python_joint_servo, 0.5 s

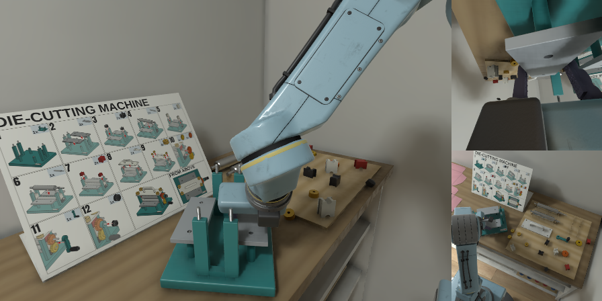R joints 0 23 40 126 -79 69 -62, 441 122 75, 30 -45 -84, 82 57 -1, 53. Torso joints 453. Base. Camera 227 464 336, 64 -70 -32, -75 -66 -3
arm.servo_j([0.000, 0.399, 0.703, 2.199, -1.370, 1.199, -1.085])
arm.gripper.move(0.053)
torso.move(0.453)
base.move(0.000, 0.000, 0.000)

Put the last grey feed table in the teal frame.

arm.servo_j([-0.004, 0.404, 0.700, 2.204, -1.377, 1.195, -1.070])
arm.gripper.move(0.063)
